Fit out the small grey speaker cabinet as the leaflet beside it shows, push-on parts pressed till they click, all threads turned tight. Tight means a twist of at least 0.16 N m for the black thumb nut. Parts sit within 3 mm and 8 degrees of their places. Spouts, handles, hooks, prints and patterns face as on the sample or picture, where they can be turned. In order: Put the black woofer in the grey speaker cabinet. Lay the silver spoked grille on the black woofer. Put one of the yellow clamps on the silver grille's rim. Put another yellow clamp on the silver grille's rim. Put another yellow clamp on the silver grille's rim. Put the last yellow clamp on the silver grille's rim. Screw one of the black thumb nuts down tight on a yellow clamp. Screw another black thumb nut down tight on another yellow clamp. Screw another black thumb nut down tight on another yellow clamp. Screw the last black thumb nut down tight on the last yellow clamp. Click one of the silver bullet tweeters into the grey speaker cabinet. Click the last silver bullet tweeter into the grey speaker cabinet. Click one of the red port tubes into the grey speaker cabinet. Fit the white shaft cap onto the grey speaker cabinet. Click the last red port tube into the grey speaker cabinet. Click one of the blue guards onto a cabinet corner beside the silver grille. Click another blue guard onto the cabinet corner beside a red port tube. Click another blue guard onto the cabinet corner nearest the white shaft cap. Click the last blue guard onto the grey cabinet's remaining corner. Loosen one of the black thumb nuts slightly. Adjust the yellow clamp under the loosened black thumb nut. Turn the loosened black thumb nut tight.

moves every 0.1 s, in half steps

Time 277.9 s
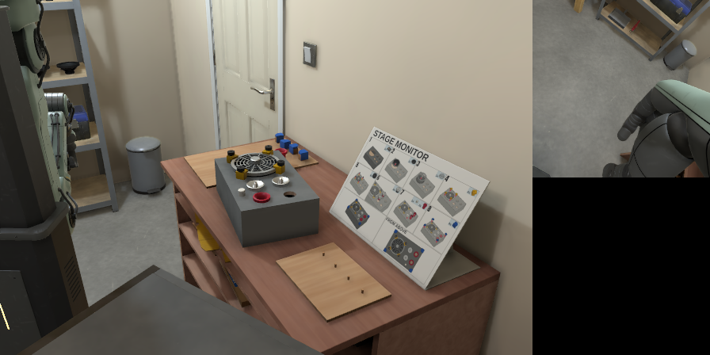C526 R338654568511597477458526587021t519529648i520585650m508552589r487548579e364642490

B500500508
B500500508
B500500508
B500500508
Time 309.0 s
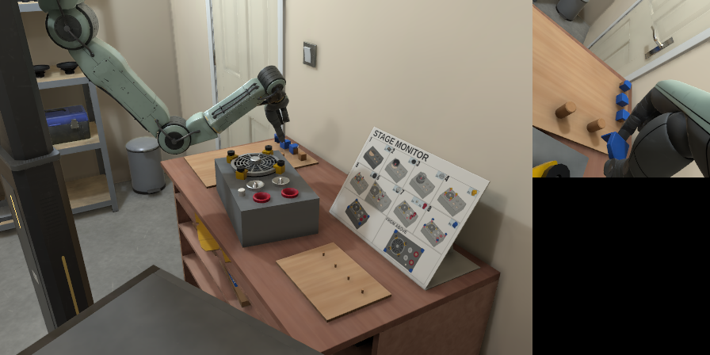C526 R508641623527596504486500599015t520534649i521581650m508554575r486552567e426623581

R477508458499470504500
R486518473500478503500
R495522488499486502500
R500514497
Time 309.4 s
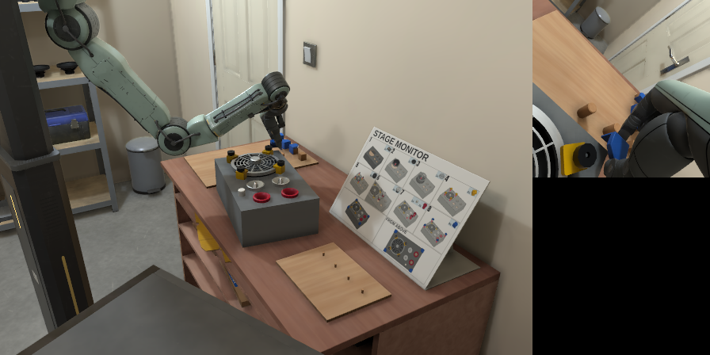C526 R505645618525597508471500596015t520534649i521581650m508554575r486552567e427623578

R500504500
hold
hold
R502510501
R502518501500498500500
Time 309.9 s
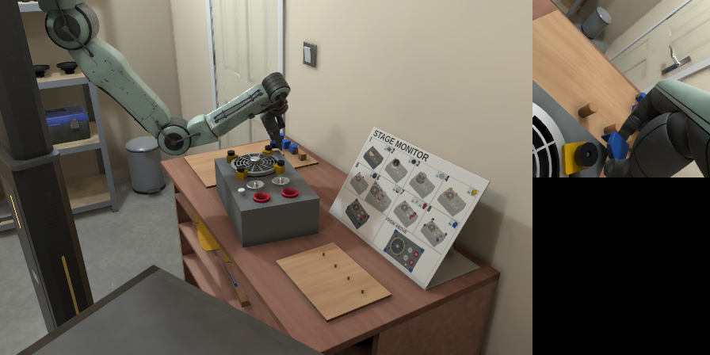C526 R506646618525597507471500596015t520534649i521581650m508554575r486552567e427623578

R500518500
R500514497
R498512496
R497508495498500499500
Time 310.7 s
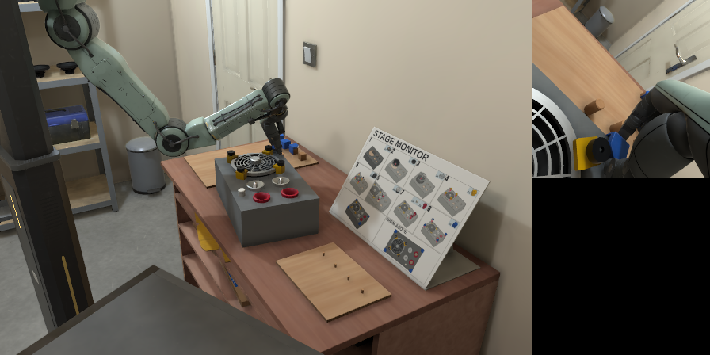C526 R505650618525597507470501596014t520534649i520581650m508554575r486552567e425624578

Rt502511497i501490498
Rt500504499i500496499
Rt500499500i501500500
R500498500i500501500
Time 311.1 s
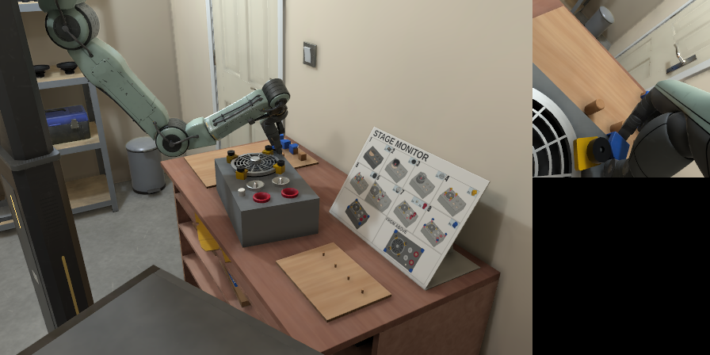C526 R505650618525597507470501596017t520533649i520583650m508554575r486552567e425624578

Rt500499500
Rt500499500
Rt500497500i500502500
Rt500492500i500506500m500499504r500498503
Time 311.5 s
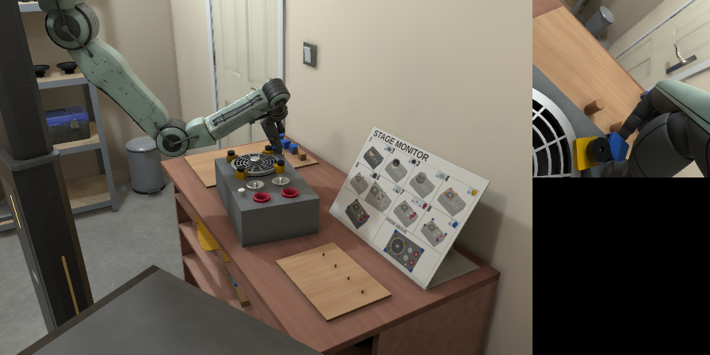C526 R505650618525597507470501596020t520530649i520585650m508554575r486552567e425624578

R500492500i500506500m500498508r501497507
R499486502t500496500i500503500m500498509r501497508
R497484510500500503500m500500508r500499507
R494484523i500498500m500500506r500500505
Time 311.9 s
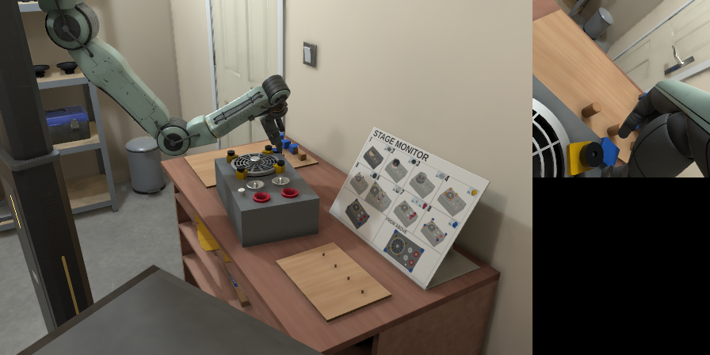C526 R505647619524597507470500596027t520525649i520589650m508552586r486549577e426623578

R492488538499498504500
R490496544499498507500m500500502r500500502
R491506534
R492514519500500503500i499500500
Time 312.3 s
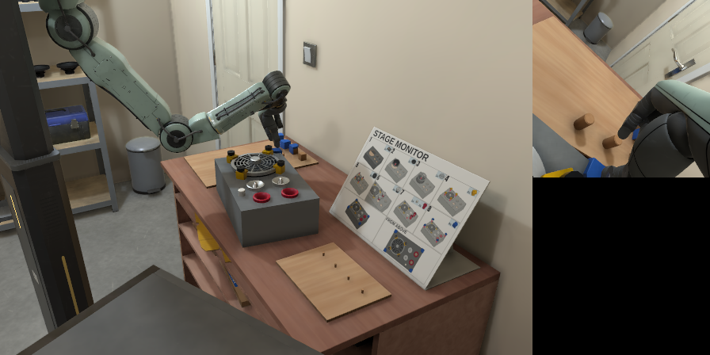C526 R503647627521598507470500595026t520525649i520587650m508552589r486549579e427622582

R492518504
R494518495
R495526493t501500500
R498532496
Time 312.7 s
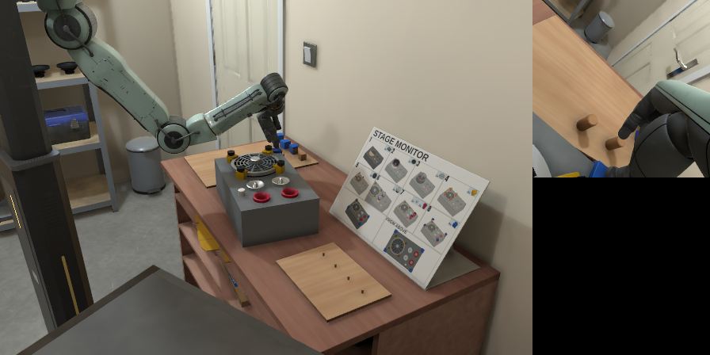C526 R501648626522597506470501595024t515527648i519588650m508552589r486549579e426623582

R501532498t505498501
Rt507497501
R503530500503500505500t508496502
R503530500t509495502
R503528500t509493502i500502500
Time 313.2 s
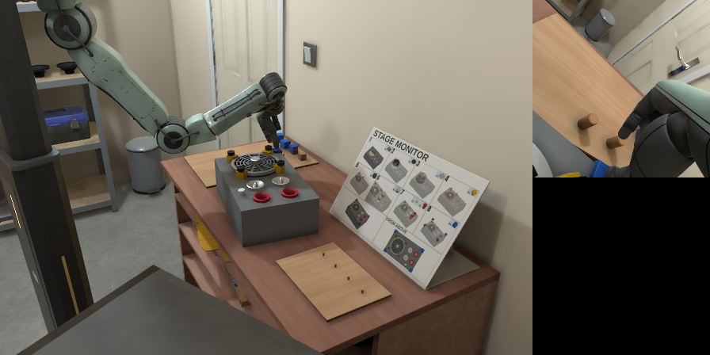C526 R502648626522597505470502595024t515527647i519588650m508552589r486549579e425623582

R503518500t510490502i500503500
R503504500t511489502
R502490501503502505500t511489502
R501478506503506505500t509490501
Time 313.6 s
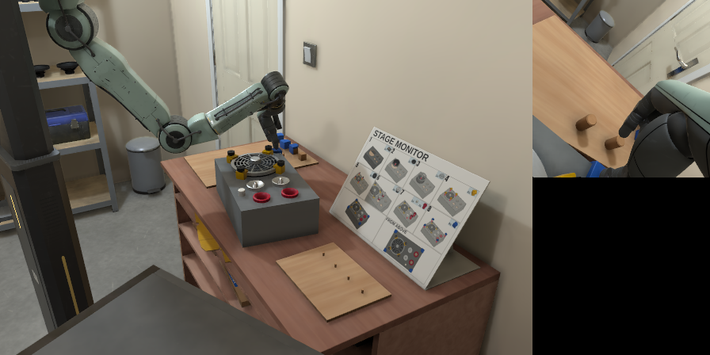C526 R502647627520598505470501596034t524519649i519591650m508552589r486549579e426623583

R503474531503514505500t501498500
R506480559499524507500t495504499i500498500
R507492573498530509500t493504499
R510498573500534510500t496508499i501493499m500500499r500500499
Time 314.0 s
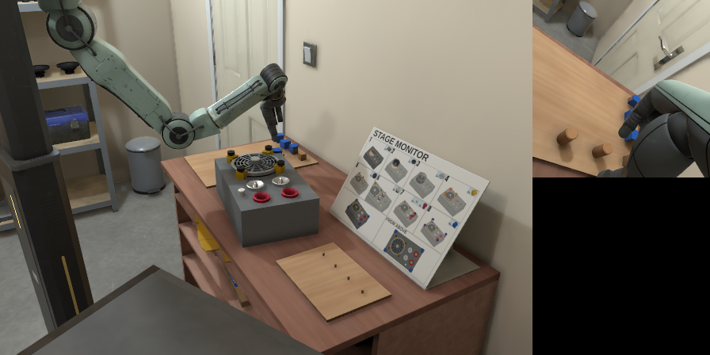C526 R503643637515599502486500599033t522519649i520589650m508552589r486549579e428621587

R511502569501534511500t498502500i500499500m500500501r500499500
R509504564501534508500t499501500i500499500m500500501
R508508563501534508500t499501500i499503500r500500501
R508508563504534508500
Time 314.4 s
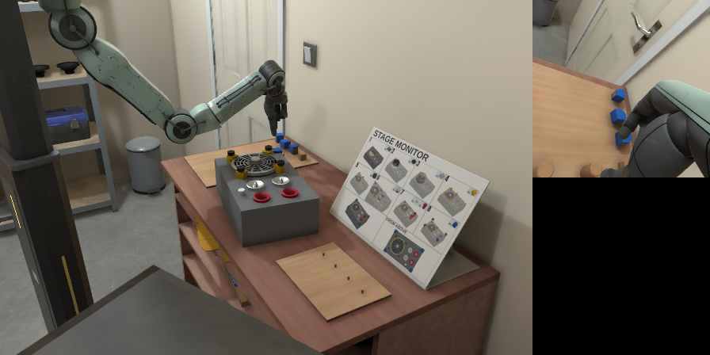C526 R505644652507600499512500599029t520522649i520588650m508552590r486548579e428619594

R508508560504534508500i500501500
R509510559504532508500
R508510556504532508500
R508512556504534508500
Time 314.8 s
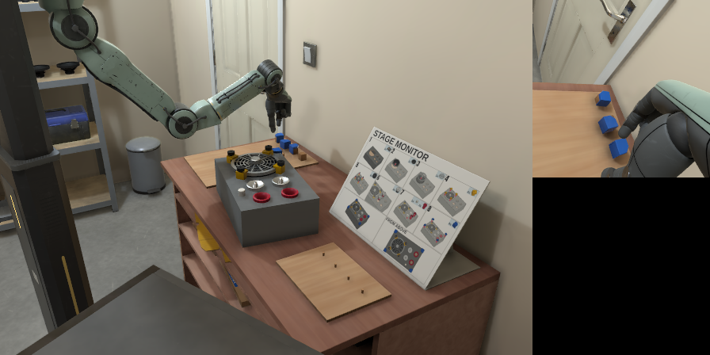C526 R506646665499600500537500593029t519523649i520589650m508552590r486548580e427618600

R507512558505534507500
R507512558505534507500
R508514556508534506500
R507514555508534506500
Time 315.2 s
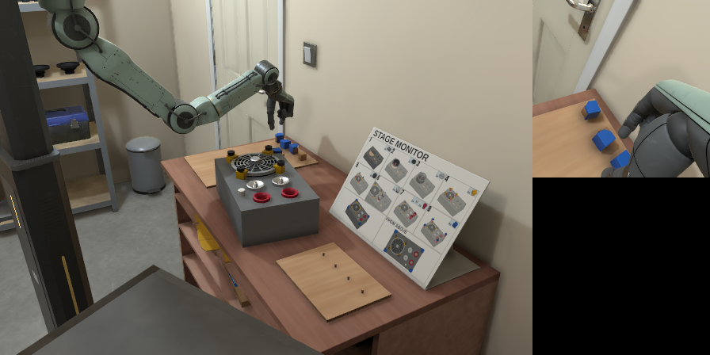C526 R508649678493600505559500581029t519523649i520589650m508552590r486548580e426616606

R507516555508534506500
R507516558506534505500
R506518559506534505500
R506520559509532505500
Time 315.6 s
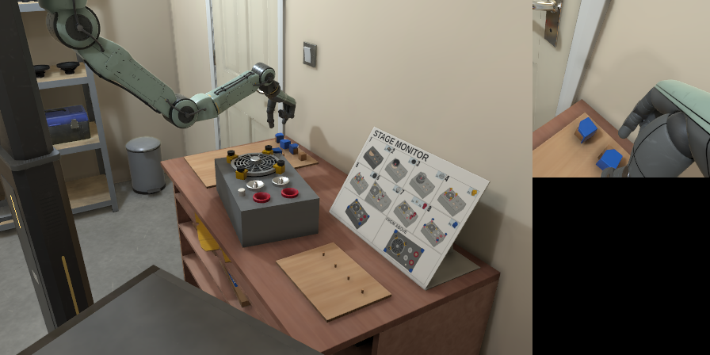C526 R509653691490599512578501563029t519523649i520589650m508552590r486548580e425613613

R508524560510532503500
R508526560510534503500
R506532556507532504500
R506538549506530502500
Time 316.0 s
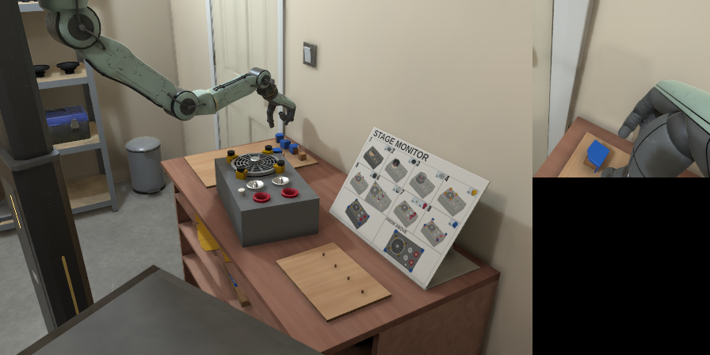C526 R511659704490597521591501542028t519523649i520589650m508552590r486548580e425609621

R503538531507522501500
R501532511506512499500
R498518499
R500506497
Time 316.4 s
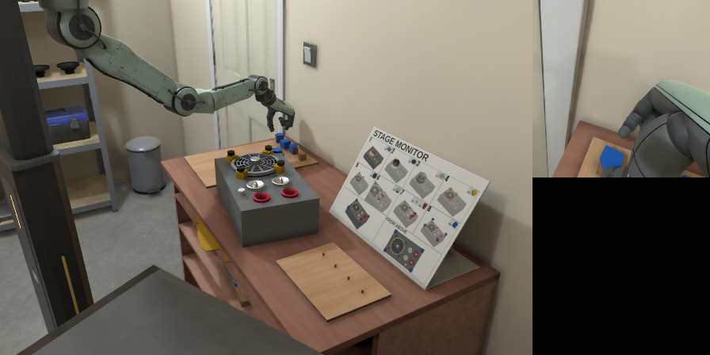C526 R511665709491596525595500532028t519523649i520589650m508552590r486548580e425608623

hold
hold
R501510498498500499500
R500520497
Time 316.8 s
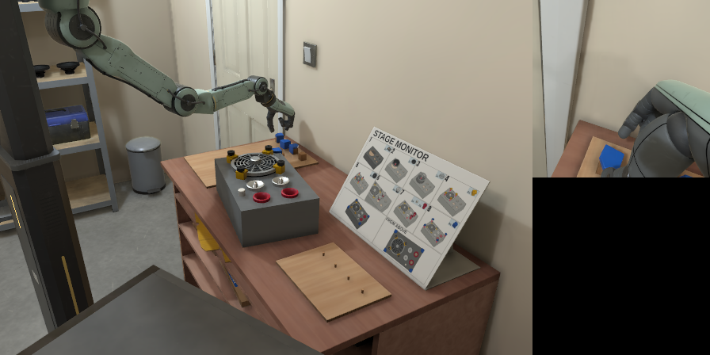C526 R511666709492597525595500532028t519523649i520589650m508552590r486548580e425608623

R498524499
R500526500500502500500t500501500i500499500
R502522501i499500500
R500518500t500505500i500496500m500500499r500500499
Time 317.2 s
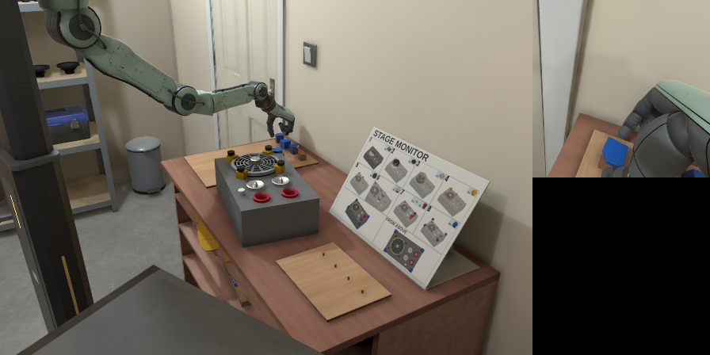C526 R511672709492597525595500531028t520524649i520589650m508552590r486548580e425607624

Rt500501500i500499500m500501500r500500499
Rr501500500
Rt500505499i500495499m500500499r500500499
Rt500501500i500499500m499500500r500500501
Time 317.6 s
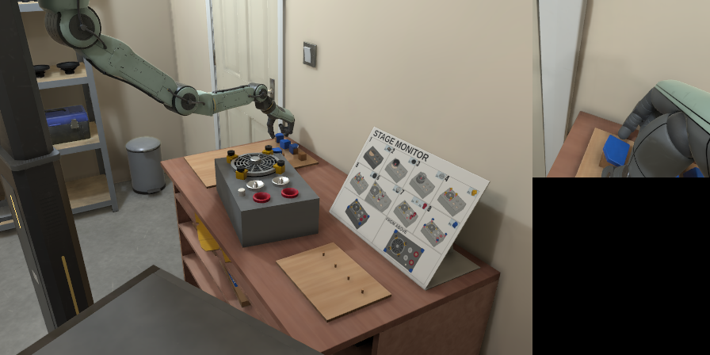C526 R511673709492597525595500531024t520526648i520586650m508553589r487549579e425607624

Rt500503500i500497500
Rt500503501i500498501m500500501r500500501
Ri500497500
Rt500504500i500496500
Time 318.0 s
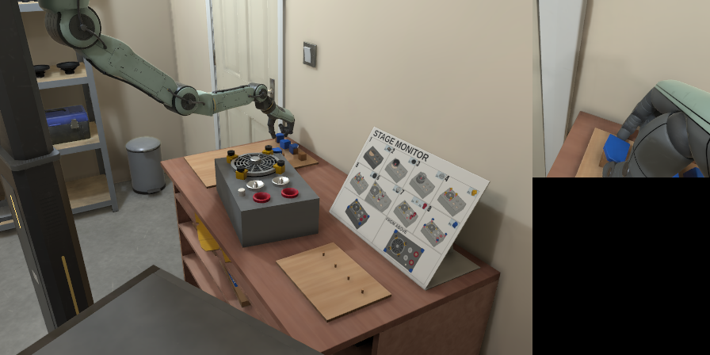C526 R511673709492597525595500531018t520531649i520583650m508552589r487548580e425607624

Rt500505500i501495500
Rt499505500i500496500
Rt500503499i500497499r500500499
Rt501509497i501491497m500500497r500500497
Rt502514496i502486496m500499496r500500496
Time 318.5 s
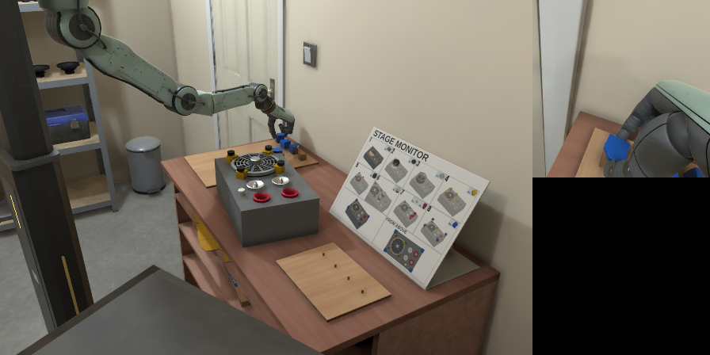C526 R511673709492597525595500531015t519533649i520581650m508552589r487549579e425607624

Rt502515496i502486497m500500496r500500496
Rm500500496r500500497
Rm500500496r500500497
R500500500m500500496r500500497
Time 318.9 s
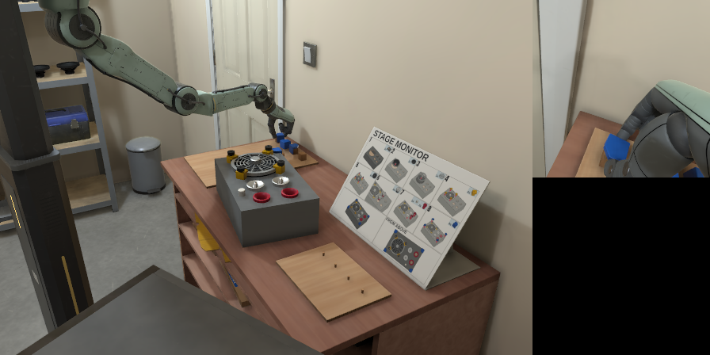C526 R511673709492597525595500531014t520534648i520581650m508552583r487549574e425607624

Rm500500496r500501497
Rm500500496r500501497
R500496500
R500484500m500501497r500501497
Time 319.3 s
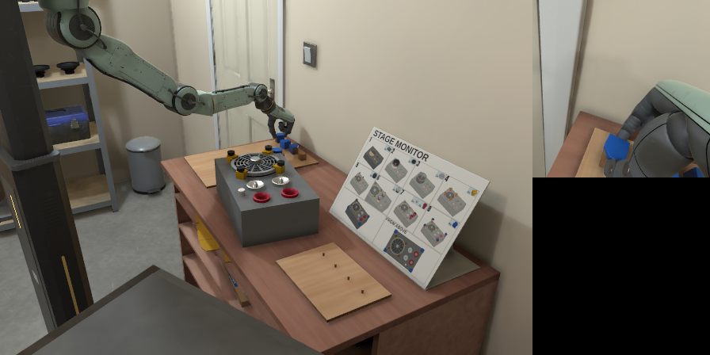C526 R511673709492597525595500531014t520534648i520581650m508552578r487550570e425607624

R500468497
R501452480
R503446458i502486496m500501499r500501499
R507452431
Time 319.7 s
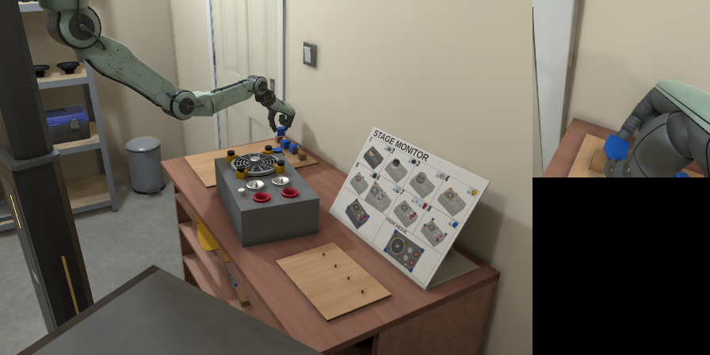C526 R512663704493597525595499531014t520534648i520581650m508554576r487551568e423611620

R511464411
R513474399
R511478398
R511480398499500502500
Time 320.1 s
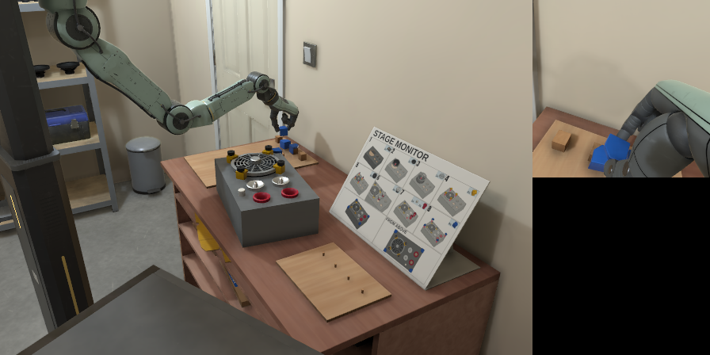C526 R514656683493597525595499531015t520534648i520580650m508554576r487551568e421619608

R511480398
R511482398
R512482396
R512484396
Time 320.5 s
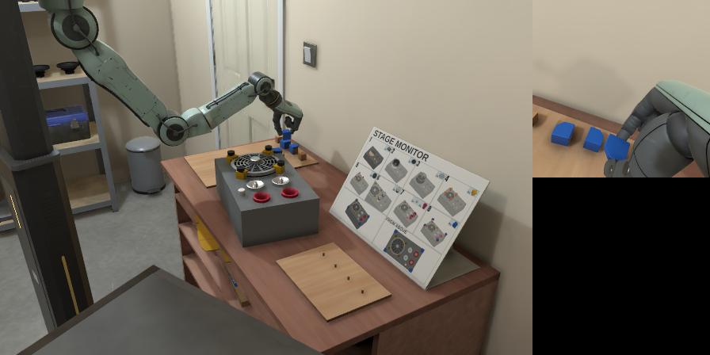C526 R516652661493597525595499531015t520534648i520580650m508554576r487551568e419624597

R512484396
R511484398499502502500
R513484399
R511486398
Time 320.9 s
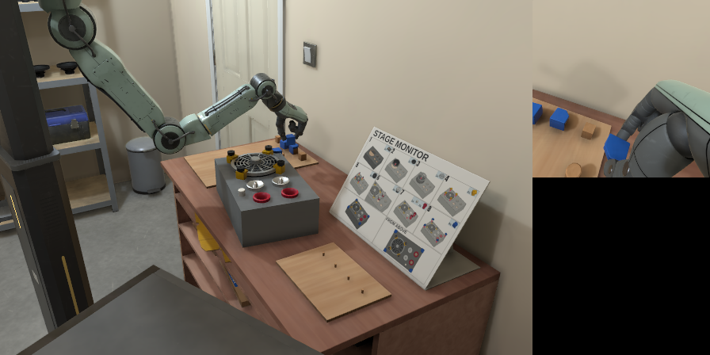C526 R519649639493597525595500530015t520534648i520580650m508554576r487551568e419627588

R511486398
R511486398
R513486399
R511488398
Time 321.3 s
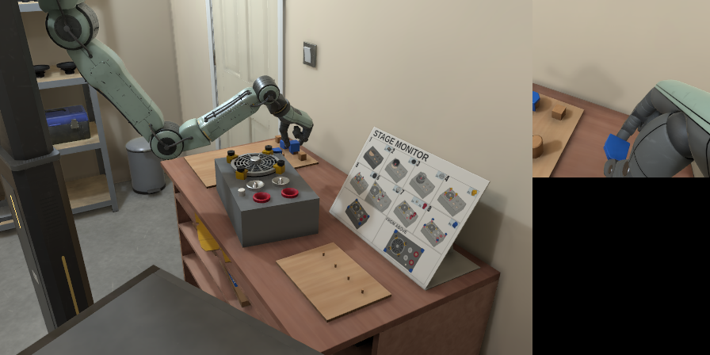C526 R521646616493597525595500530015t520534648i520580650m508554576r487551568e420627579

R511488398
R511488398500502500500
R513488399
R513488399
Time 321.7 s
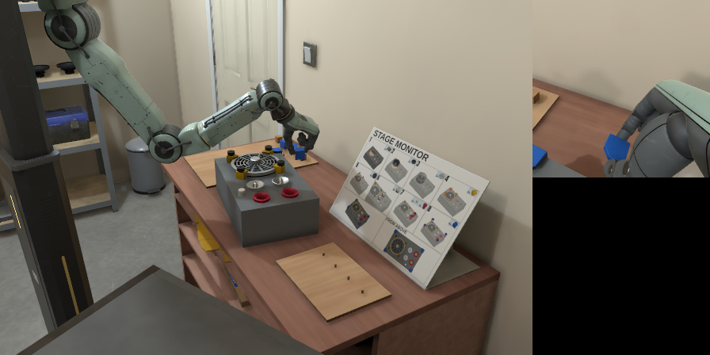C526 R524643593493597525596499529015t520534648i520580650m508554576r487551568e423626570

R511490398
R511490398
R511492398
R511492398
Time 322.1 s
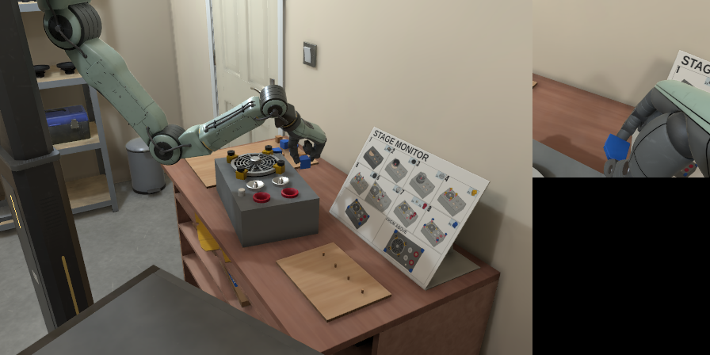C526 R526641571493597525596500529015t520534648i520580650m508554576r487551568e426622560

R511494398
R511494398498502499500
R511498398
R510502402
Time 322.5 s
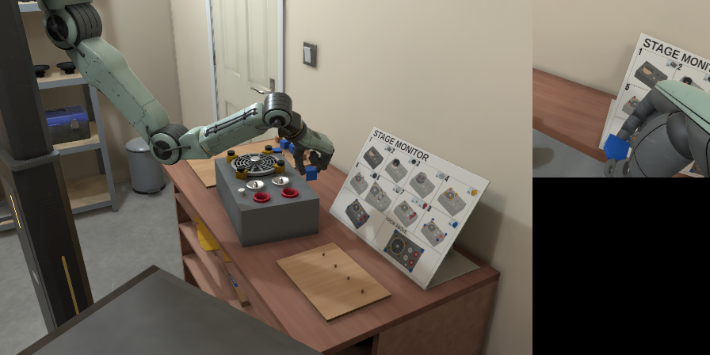C526 R529640548493597525596499529015t520534648i520580650m508554576r487551568e430617549

R508508414
R507516441
R506520471
R502514491
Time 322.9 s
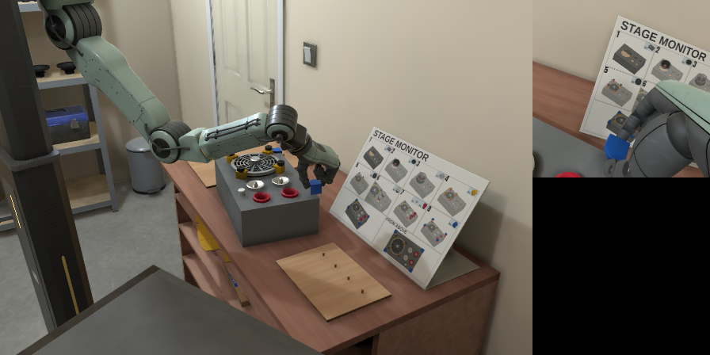C526 R530643534493597525596499529015t520534648i520580650m508554576r487551568e432613542

R500504500
R499500502
hold
R500502500
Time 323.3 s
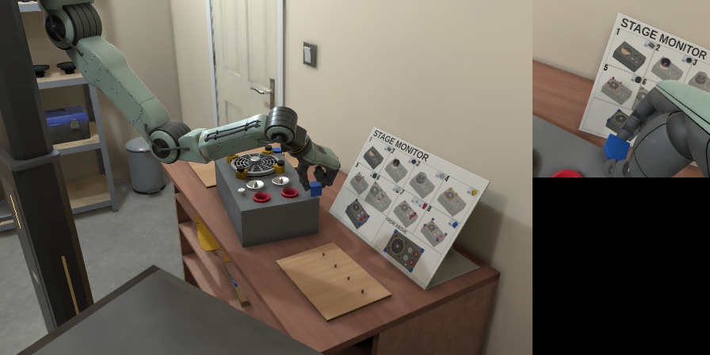C526 R530644534493597525596499528015t520534648i520580650m508554576r487551568e432613542

R502508501500498500500
R502516501500496500500
R500518500
R500518500
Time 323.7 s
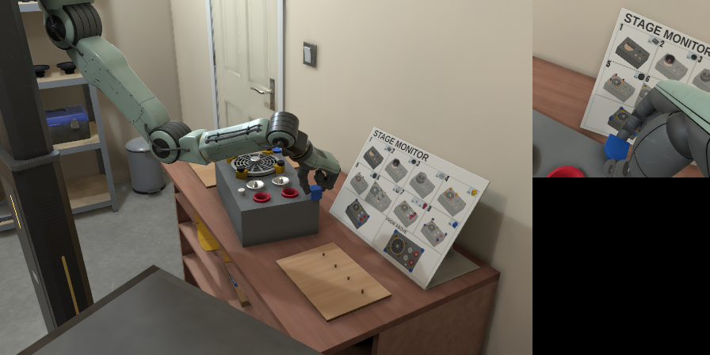C526 R531647534493597524595499530015t520534648i520580650m508554576r487551568e432613542

R499514502
R496512502
R495510503
R495508503
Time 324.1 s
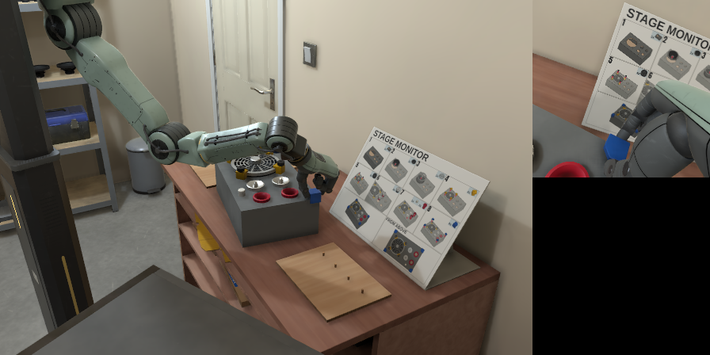C526 R530650535493597524595499530015t520534648i520580650m508554576r487551568e431614542

hold
R497502500
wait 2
Rt501507499i501493499
R500500500t500499500i500499500
Ri500501500
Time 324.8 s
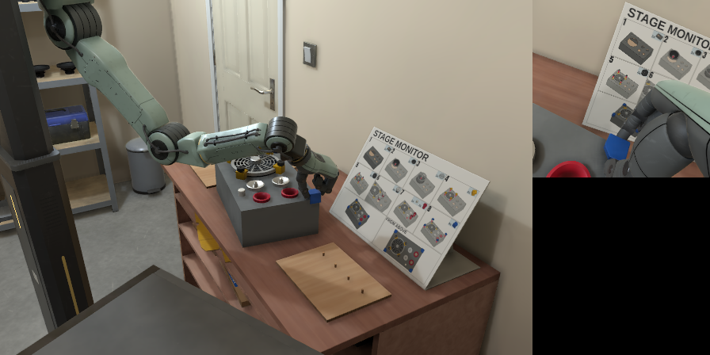C526 R530650535493597524595499530015t520534648i520582650m508554576r487551568e430615543

Rt500499500
Rt500499500
Ri500501500
Rt500494500i500504500m500500501r500500501
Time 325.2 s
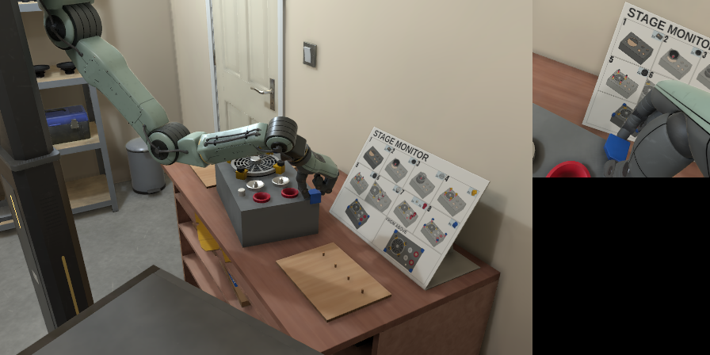C526 R530650535493597524595499530017t520533648i520584650m508554576r487551568e430615543

Rt500491500i500506500m500499506r500498506
R499494502t500490500i500504500m500498509r500499506
R502486501t500492500i500501500m500498509r500499507
R510482503499498502500t500498500i500499500m500500507r500499506
